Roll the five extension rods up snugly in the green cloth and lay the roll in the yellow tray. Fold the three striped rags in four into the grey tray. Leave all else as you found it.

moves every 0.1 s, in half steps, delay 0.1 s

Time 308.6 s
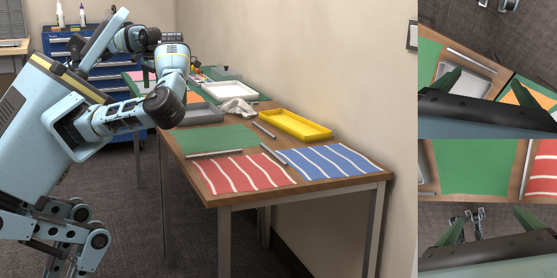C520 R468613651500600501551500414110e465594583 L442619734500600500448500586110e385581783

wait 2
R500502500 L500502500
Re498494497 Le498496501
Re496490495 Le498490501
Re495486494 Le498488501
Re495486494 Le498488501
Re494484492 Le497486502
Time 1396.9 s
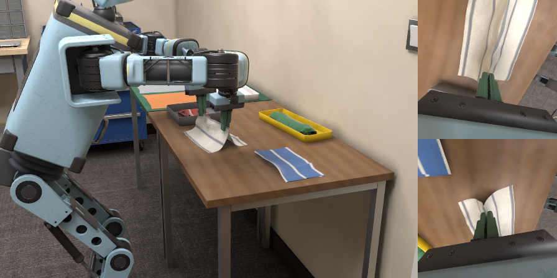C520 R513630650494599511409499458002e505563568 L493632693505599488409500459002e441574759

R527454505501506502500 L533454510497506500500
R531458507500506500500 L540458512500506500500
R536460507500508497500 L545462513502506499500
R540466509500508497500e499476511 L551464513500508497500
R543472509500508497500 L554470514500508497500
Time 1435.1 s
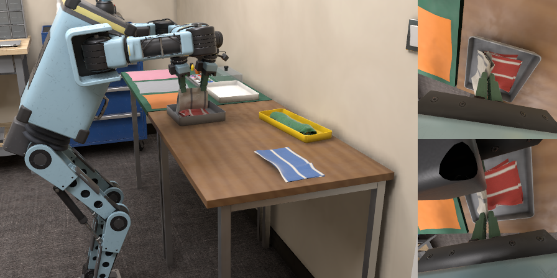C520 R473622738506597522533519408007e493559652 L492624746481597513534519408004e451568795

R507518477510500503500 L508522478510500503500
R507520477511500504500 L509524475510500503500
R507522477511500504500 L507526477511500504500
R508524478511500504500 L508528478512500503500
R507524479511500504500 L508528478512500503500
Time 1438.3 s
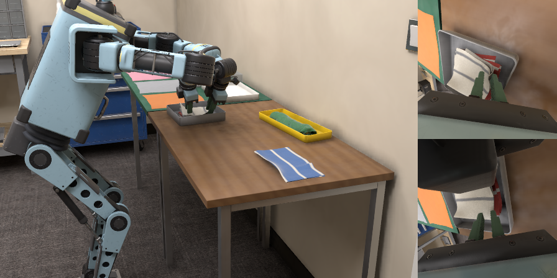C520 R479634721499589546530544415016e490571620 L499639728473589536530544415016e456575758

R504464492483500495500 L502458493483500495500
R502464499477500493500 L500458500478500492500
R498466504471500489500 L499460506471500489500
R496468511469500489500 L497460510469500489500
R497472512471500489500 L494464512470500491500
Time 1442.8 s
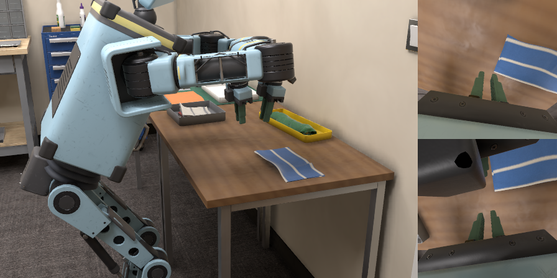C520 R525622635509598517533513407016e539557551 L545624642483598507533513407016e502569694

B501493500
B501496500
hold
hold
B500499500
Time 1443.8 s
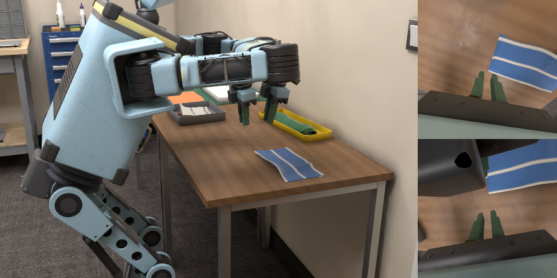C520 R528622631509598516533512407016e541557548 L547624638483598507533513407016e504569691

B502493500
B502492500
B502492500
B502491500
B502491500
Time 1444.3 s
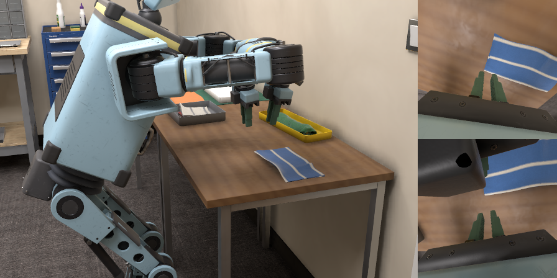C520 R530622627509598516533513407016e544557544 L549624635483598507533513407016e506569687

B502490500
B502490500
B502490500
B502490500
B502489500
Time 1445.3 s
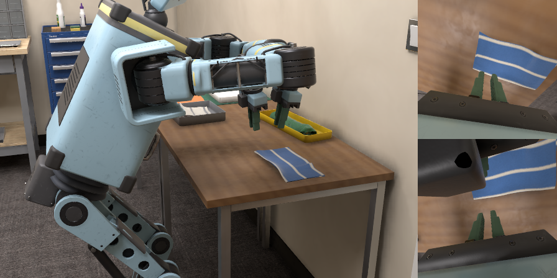C520 R535622617509598516533513407016e549557534 L554624625483598507533513407016e511569677

B502490500
B502491500
B502492500
B502492500
B502492500
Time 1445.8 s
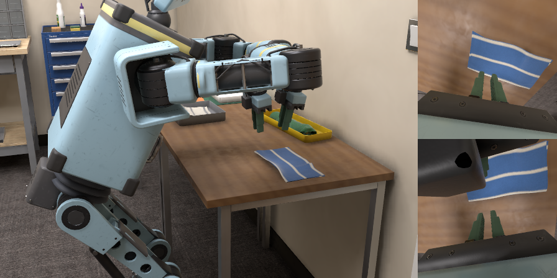C520 R537622613509598516533513407016e551557530 L557624620483598507533513407016e514569672

B501493500
B501494500
B501495500
B501496500
B501497500
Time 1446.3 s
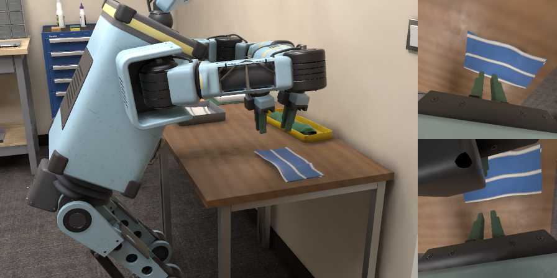C520 R539622610509598516533513407016e553557527 L558624617483598507533513407016e515569670

B501497500
hold
hold
hold
hold
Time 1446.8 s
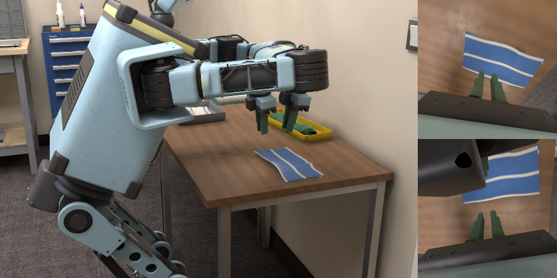C520 R539622609509598516533513407016e553557526 L559624616483598507533513407016e516569669

hold
hold
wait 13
R504506499499500498504 L503506498499500498504
R508514497497502500511 L508514497497502500511
R513524495494502499500 L513524495497502500500
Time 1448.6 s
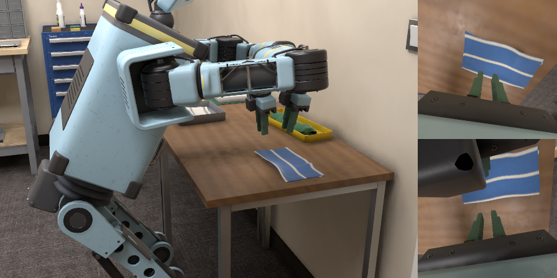C520 R540623609510598515533511406027e553557526 L560625616483598506533512406027e516570669

R518532494494502499509 L517530492494502499509
R519538492493502498500 L521534491493502498500
R521540491493502498509 L524536491492502496509
R523540490493502498500 L523538490492504496500
R523542490493504498508 L523540490493504498507
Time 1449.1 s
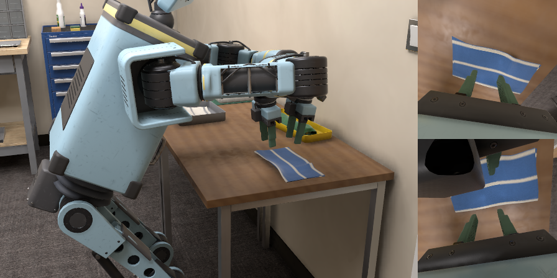C520 R546633607511599509531505405045e554562528 L565634614485599501531505405045e516575665

R521538491495504497500 L520536490493502498500
R518532494495502497503 L518532491495502497504
R513526495496502498500 L513524495496502498500
R510518497497502500500 L510518497496502498500
R506510498 L506508498
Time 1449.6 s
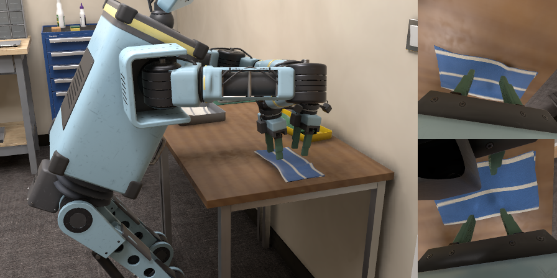C520 R550641605513599504529500404056e554566529 L569642612486599496529500404056e516579661

hold
hold
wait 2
R501510502 L502510499
R502520503 L502522499
R502526503497498500500 L502528499501500502500
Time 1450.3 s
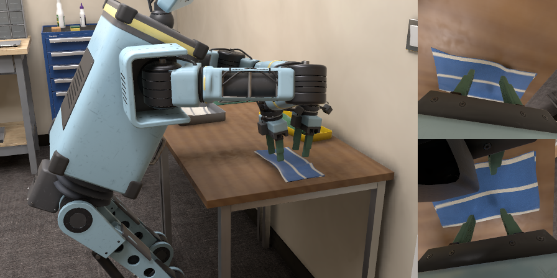C520 R550643605513599504528500404056e554567530 L570644612487599496529500404056e516580660

R505524503 L503526500
R504516502500500500500 L503516500
hold
hold
hold
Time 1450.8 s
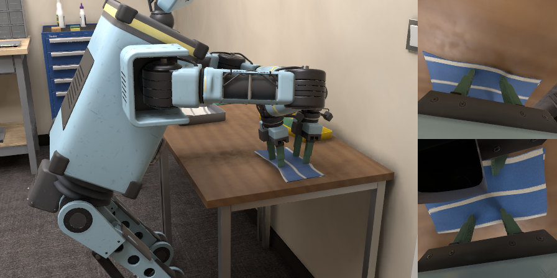C520 R551647606513599504529500404056e554569531 L570648612486599496529500404056e516582658

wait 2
R500502500 L500502500
R500506500 L500506500
R500508500 L500508500
R500508500 L500506500
R500508500 L500506500
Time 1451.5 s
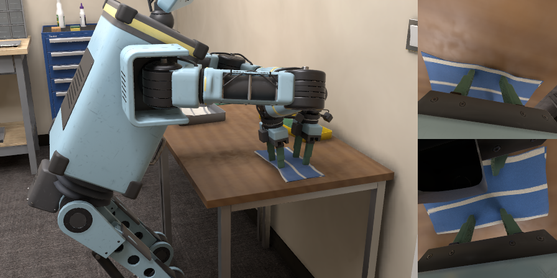C520 R551648606513599504529500404056e554570531 L570649612486599496529500404056e516582658

L500508500
hold
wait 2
R500506500500500500492 L500508500500500500491
L500506500
L500506500500500500490
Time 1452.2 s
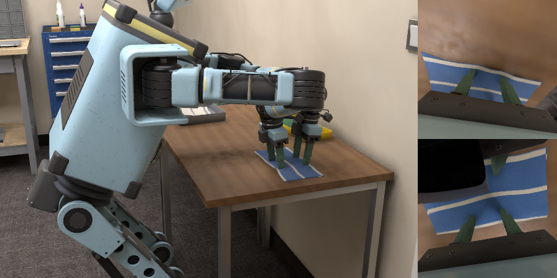C520 R551648606514599504529500404048e554570531 L570649612487599496529500404047e516582658

R500506497
R500508497500500500493
hold
L500508500500500500503
hold
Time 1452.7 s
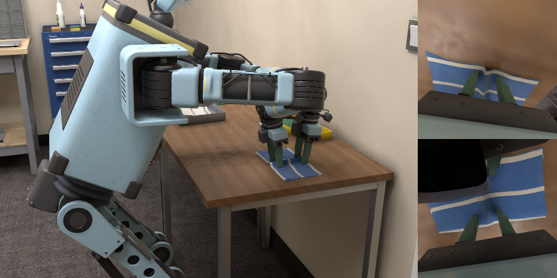C520 R551648606514599504529500404041e554570531 L570649612487599496529500404040e516582658

R500506497498500501492 L498508501500500503490
L500508503500500503490
L501506502500500500490
R500508500 L500508500500500500500
R502508499500500500493 L500506500500500500495
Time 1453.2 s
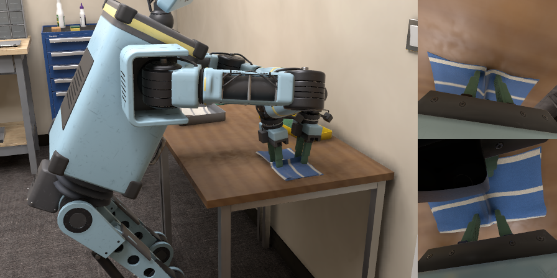C520 R551648606513599504529500404034e554570531 L570649611487599496529500404033e516583658

hold
R500506497 L501508502
hold
R500508497498500501493 L500506503500500500492
hold
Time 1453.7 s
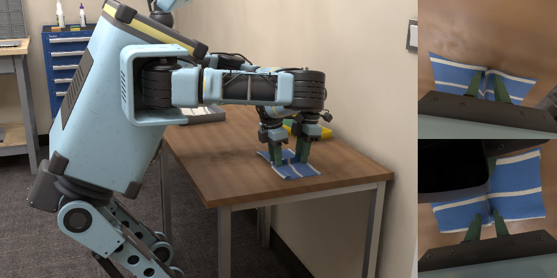C520 R551648606513599504529500404020e554570531 L570649611487599496529500404020e516583658

hold
L501508502
R500506497499500498492 L501508502501500502493
hold
R500508497498500501500 L500506500
hold
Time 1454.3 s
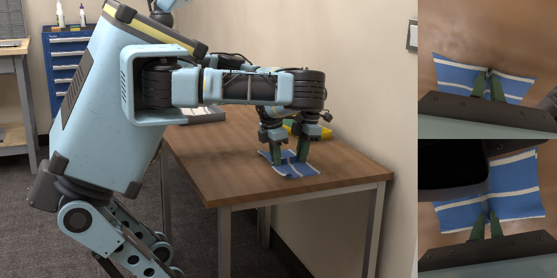C520 R551648606514599504529500404013e554570531 L570649612487599496529500404014e516582658

R500508497498500501495 L501506502500500500494
L501508502
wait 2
L500506500
hold
L501508502
hold
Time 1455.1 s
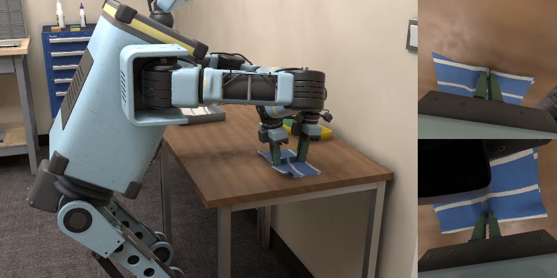C520 R551648606514599504529500404008e554570531 L570649611487599496529500404006e516582658

hold
L501506502
hold
hold
L501508502
hold
hold
hold
hold
L501506502
hold
hold
L501508502
hold
hold
hold
hold
L501506502
hold
hold
L501508502
hold
hold
hold
hold
L501506502
hold
L501508502
hold
hold
hold
hold
L501506502
hold
hold
L501508502
hold
hold
hold
hold
L501506502
hold
L501508502
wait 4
L501506502
hold
hold
L501508502
hold
hold
R500500497 L501498502
R501490494 L501490502
R500476497500502500500 L501478502500500500495
R499466498500502500495 L500466500
R497460500 L498458501
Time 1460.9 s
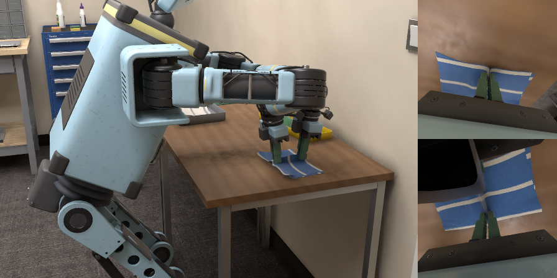C520 R551644605513599504528500404003e554568530 L570645612487599496529501404005e516580659

R500456500 L497456500
R498452501 L498452501
R496450501 L498448501
R494448502 L494446502
R492446503 L491446502
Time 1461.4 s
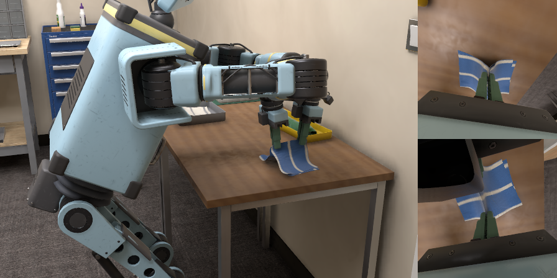C520 R550631605514599504528500404002e554561529 L570632612487599496529500404005e517573662

R489446506 L489446506
R489446506 L489448509
R486452508e496466508 L486452508498500501500
R484454512 L485454510
R482458516 L481458515
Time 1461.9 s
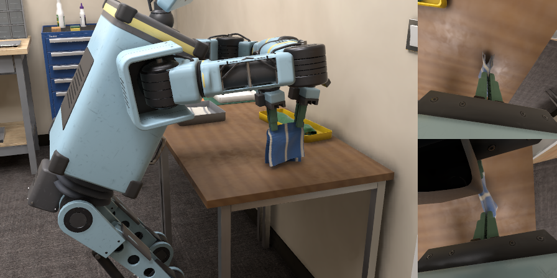C520 R547617608514599504528500404002e553552530 L566618614487599496529500404005e516566667

R482464516 L481464518
R482468516 L482466519
R481472518 L482472516
R484478515 L484478512
R487484510 L487482510
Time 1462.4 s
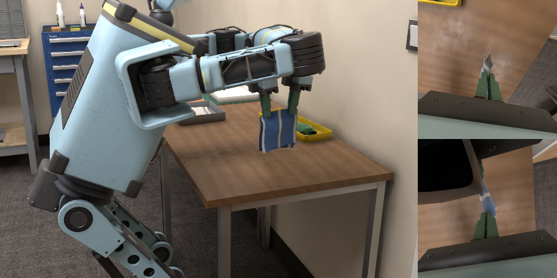C520 R542608612513599504529500404002e552548535 L561609618486599496529500404005e514562675

R494492505 L492492506
hold
hold
hold
L500500500
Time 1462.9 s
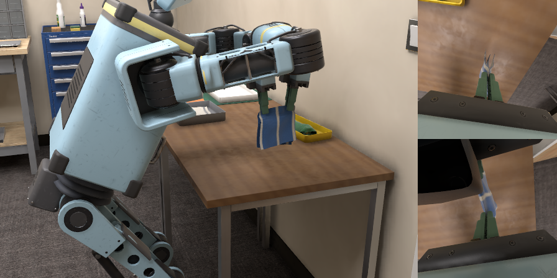C520 R541607612513599504528500404002e552548536 L560608619486599496529500404005e514562676

hold
hold
hold
hold
hold
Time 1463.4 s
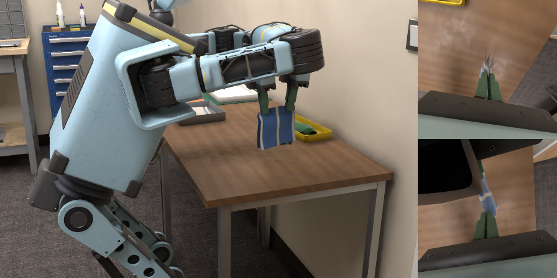C520 R541607612513599504528500404002e552548536 L560608619486599496529500404005e514562676

hold
hold
hold
hold
hold
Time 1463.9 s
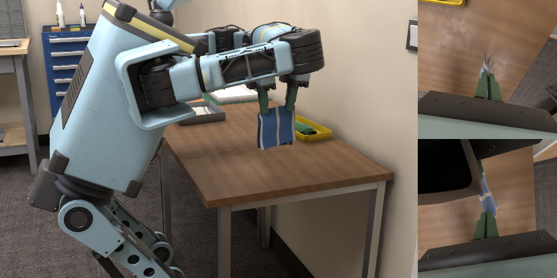C520 R541607612513599504528500404002e552548536 L560608619486599496529500404005e514562676

hold
hold
hold
hold
hold
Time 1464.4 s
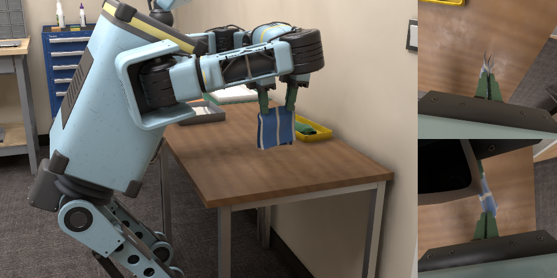C520 R541607612513599504528500404002e552548536 L560608619486599496529500404005e514562676

hold
hold
hold
hold
R500506500500498500500 L500506500
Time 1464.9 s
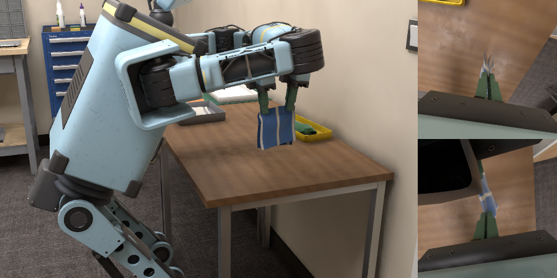C520 R541607612513599504528500404002e552548536 L560608619486599496529500404005e514562676

R500514500500496500500 L500514500500498500500
R500522500500494500500 L500524503500494500500
R500528500500494500500 L501528504500494497500
R500524500500494500500 L500524503500494497500
R500516500 L498518501500496500500
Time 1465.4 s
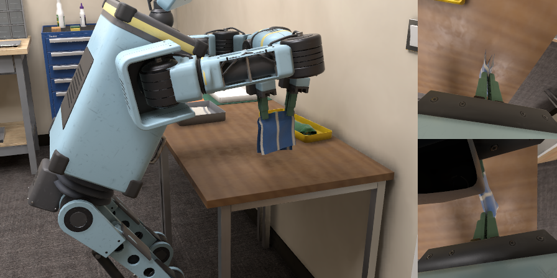C520 R541613613513599504533499406002e552551536 L560614620488599496533500406005e514565677

R500508500501498502500
R500504500
hold
hold
L500500500
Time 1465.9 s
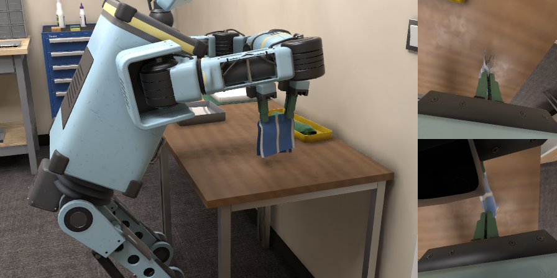C520 R541614613513599505534500406002e553552535 L560615620487599495534500406005e513566677

hold
hold
B500502500
B499505500
B498508500
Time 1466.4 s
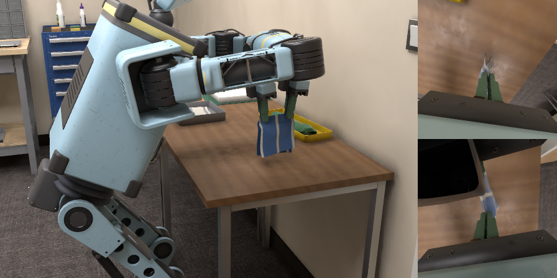C520 R541614613512599505534500406002e552552536 L560615620487599496534500406005e513566678

B498511500
R498500501 B497513500
B497516500
B496518500
B496521500
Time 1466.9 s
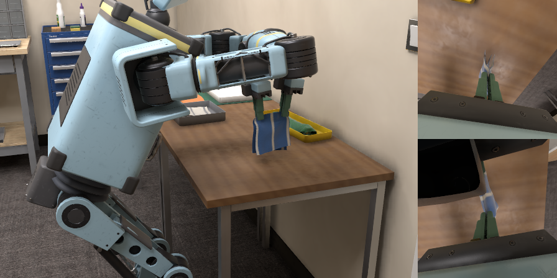C520 R537614620512599505534500406002e548552543 L556615627487599496534500406005e509566685

B495523500
B495525500
B494527500
B494530500
B494532500
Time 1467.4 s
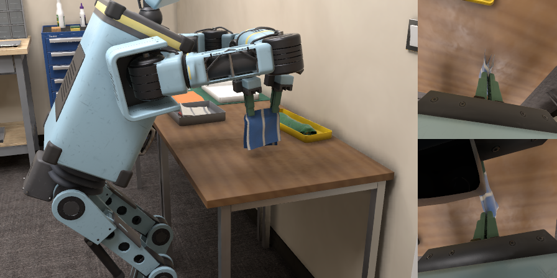C520 R530614632512599505534500406002e542552556 L549615640487599496534500406005e503566697

B493533500
B493534500
B493536499
B493537499
B492538500
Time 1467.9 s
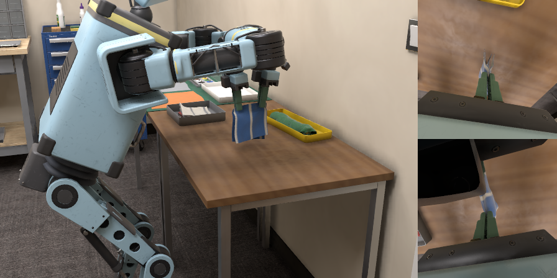C520 R521614649513599505534500406002e533552572 L540615656487599496533500406005e494566714

B492539500
B492540500
B491540500
B491540500
B492541500
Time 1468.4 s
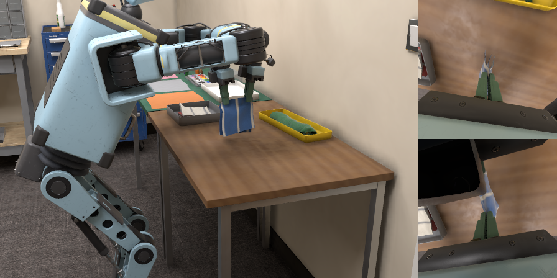C520 R511614669513599505534500406002e522552591 L530615676487599496533500406005e483566733

B492541500
B492540500
B492539500
B492539500
B492538500
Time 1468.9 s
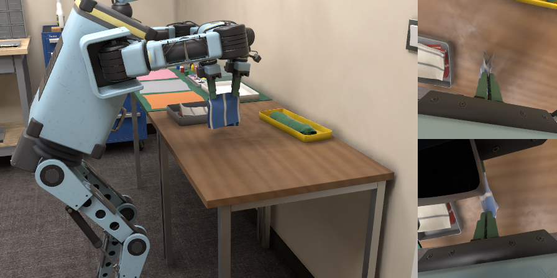C520 R501614688513599505534500406002e512552611 L520615695487599496533500406005e473566753

B492537500
B493536500
B493535500
B493534500
B493532499
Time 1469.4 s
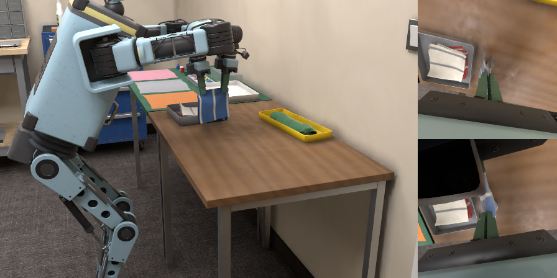C520 R491614705513599505534500406002e503552628 L510615712487599495533500406005e464566770

B494530499
B495527500
B495525500
B495523500
B495521500
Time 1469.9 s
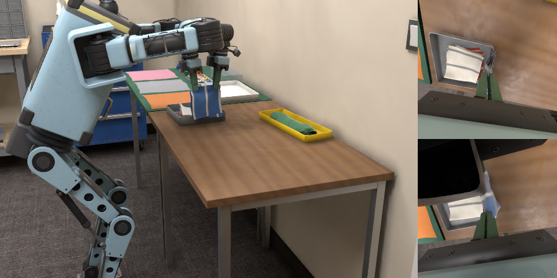C520 R485614718513599505534500406002e496552641 L504615725487599495533500406005e457566783

B496519500
B497516500
B498514500
B498511500
B498508500
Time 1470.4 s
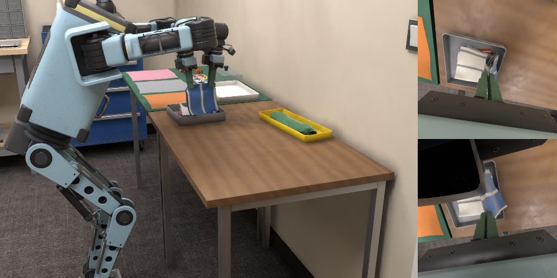C520 R481614726513599505534500406002e492552649 L500615733487599495533500406005e453566790

B498505500
hold
hold
hold
hold
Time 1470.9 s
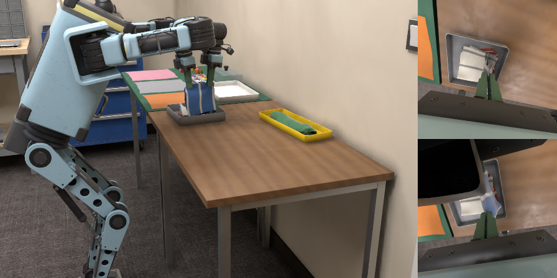C520 R480614727513599505534500406002e491552650 L499615734487599496533500406005e452566791

hold
hold
hold
hold
hold
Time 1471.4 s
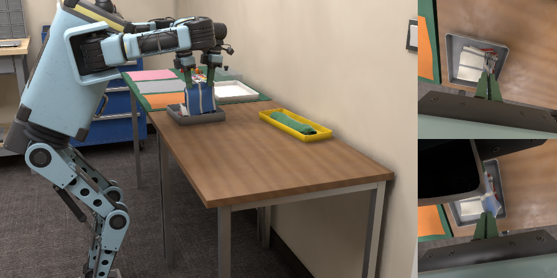C520 R480614727513599505534500406002e491552650 L499615734487599496533500406005e452566791

hold
hold
hold
hold
hold
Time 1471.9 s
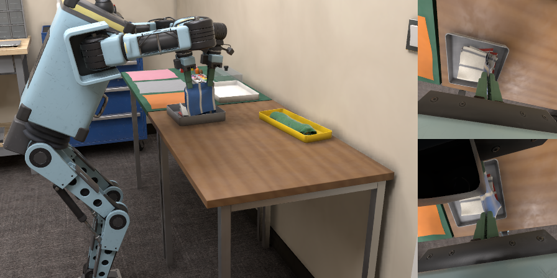C520 R480614727513599505534500406002e491552650 L499615734487599496533500406005e452566791

hold
hold
hold
hold
hold
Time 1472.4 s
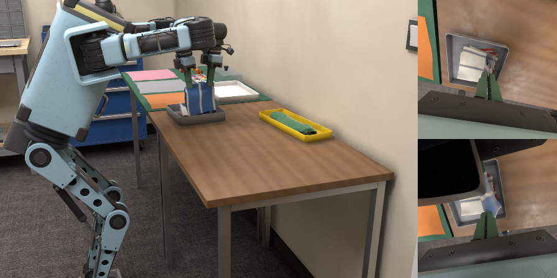C520 R480614727513599505534500406002e491552650 L499615734487599496533500406005e452566791

hold
hold
hold
hold
hold
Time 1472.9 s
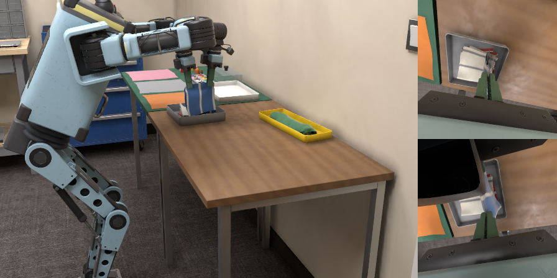C520 R480614727513599505534500406002e491552650 L499615734487599496533500406005e452566791

hold
R503498495 L505498496
R507496492 L508496494
R506496488 L509496488
R505496486 L506496485
